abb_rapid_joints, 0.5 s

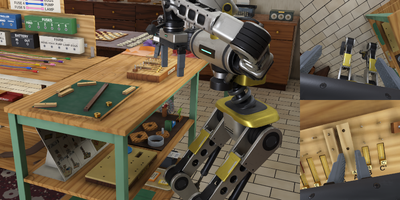R joints 88 134 -89 71 -85 80 -19, -1 -746 847, 14 -14 -98, -71 -71 0, 21. L joints 125 45 -89 113 124 -104 72, 333 161 1041, 0 0 -100, 0 -100 0, 110. Torso joints 289. Base. Camera 845 1227 1371, -35 -87 -35, -93 38 1
T_ROB_R: MoveAbsJ [88.1,133.9,-88.7,70.6,-85.0,79.6,-18.6], vmax, fine, tool0;
T_ROB_R: g_MoveTo 20.8;
T_ROB_L: MoveAbsJ [124.9,45.3,-88.6,113.2,123.6,-103.5,72.3], vmax, fine, tool0;
T_ROB_L: g_MoveTo 110.0;
Set_torso [288.9];
Set_base [0.0,0.0,0.0];

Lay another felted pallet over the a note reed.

T_ROB_R: MoveAbsJ [89.4,133.9,-91.3,70.8,-85.3,77.7,-18.3], vmax, fine, tool0;
T_ROB_R: g_MoveTo 0.3;
Set_base [-0.1,0.0,0.0];
